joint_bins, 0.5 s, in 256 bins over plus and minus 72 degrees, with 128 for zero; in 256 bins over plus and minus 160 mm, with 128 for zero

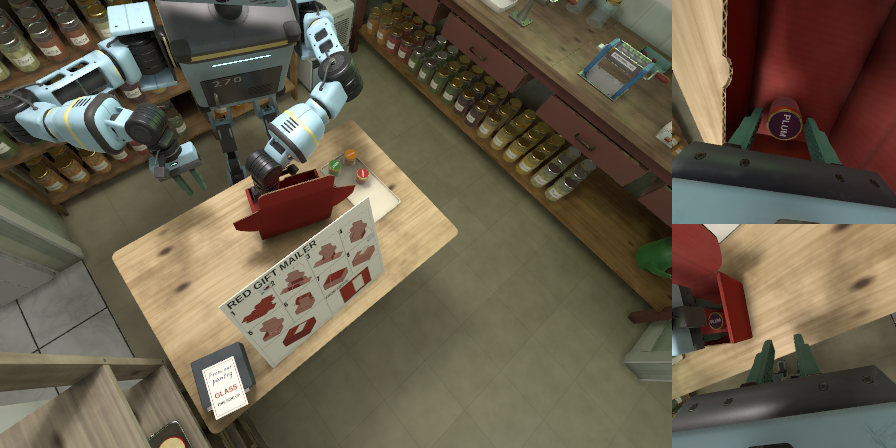R joints 123 62 -84 127 -93 81 -116, 461 -231 146, 33 17 -93, 6 -99 -16, 28. L joints 131 -2 -117 73 -65 70 -23, 524 -46 41, -1 1 -100, 100 1 -1, 58. Torso joints 414. Base. Camera 988 -118 950, -34 24 -91, 38 92 10

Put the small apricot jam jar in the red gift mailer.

128 128 128 128 128 128 128 65 144 141 134 138 136 139 124 135 128 128 128 128
